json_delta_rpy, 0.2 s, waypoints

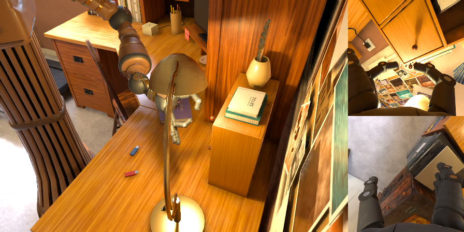R 699 -237 355, 0 0 -100, 0 100 0, 126, tips 0 -75 145, 23 74 147, 0 74 147, -23 74 147. L 515 611 266, 79 58 -18, -39 71 58, 31, tips 0 25 129, 23 -103 129, 0 -23 131, -23 -103 129. Camera 1078 364 816, -71 22 -67, 33 94 -4

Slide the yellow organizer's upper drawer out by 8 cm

{"right": {"position": {"x": 0.2, "y": 0.1, "z": -0.2}}, "left": {"position": {"x": -2.4, "y": 17.0, "z": 1.9}, "rotation": {"roll": -2.9, "pitch": -2.7, "yaw": 6.4}, "grip": 0.25, "thumb": {"thumb_x": 0.0, "thumb_y": -0.1, "thumb_z": 0.0}, "index": {"index_x": 0.0, "index_y": 0.5, "index_z": -0.4}, "middle": {"middle_x": 0.0, "middle_y": -0.1, "middle_z": -0.1}, "ring": {"ring_x": 0.0, "ring_y": 0.5, "ring_z": -0.5}}}
